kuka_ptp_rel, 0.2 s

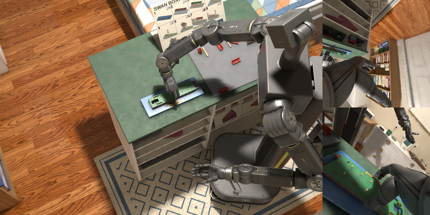R joints 55 25 -87 45 113 -70 -112, 490 -165 63, -2 -2 -100, -48 87 -1, 62, tips 12 2 104, 20 77 105, 5 77 105, -9 36 47, -18 35 43. L joints -51 25 8 123 -104 -8 -11, 343 345 218, 88 38 28, -45 52 72, 81, tips 13 10 103, 18 -89 104, 3 -90 105, -11 -90 102, -24 -88 86. Torso joints 914. Base. Camera 423 824 1866, 6 -44 -90, -100 -8 -3

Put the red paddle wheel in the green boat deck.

R: PTP_REL {A1 2.22, A2 3.92, A3 0.60, A4 8.06, A5 -0.98, A6 -0.82, A7 5.25}
R: GRIP(72.0)
R: SET_thumb({thumb_x 0.5, thumb_y -2.7, thumb_z 0.0})
R: SET_index({index_x 0.0, index_y 2.3, index_z 0.0})
R: SET_middle({middle_x 0.0, middle_y 2.0, middle_z 0.0})
R: SET_ring({ring_x 0.3, ring_y 0.1, ring_z 3.4})
R: SET_little({little_x -0.5, little_y -0.7, little_z 4.0})
